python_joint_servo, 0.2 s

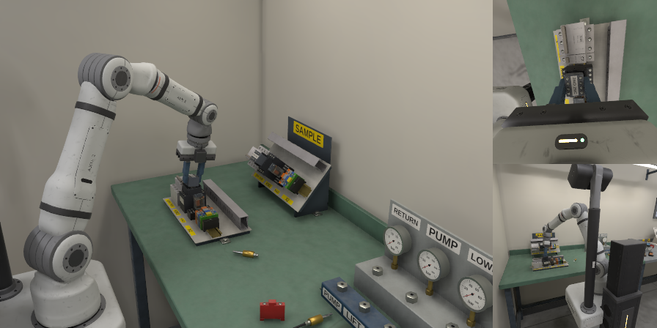R joints -30 22 99 13 62 -65, 481 296 999, -14 15 -98, 99 -2 -15, 33. Torso joints 452. Base. Camera 24 -1026 1595, 41 84 -37, 90 -44 -1
arm.servo_j([-0.525, 0.390, 1.727, 0.234, 1.083, -1.132])
arm.gripper.move(0.033)
torso.move(0.452)
base.move(0.000, 0.000, 0.000)

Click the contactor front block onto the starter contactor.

arm.servo_j([-0.528, 0.402, 1.715, 0.232, 1.079, -1.129])
arm.gripper.move(0.021)
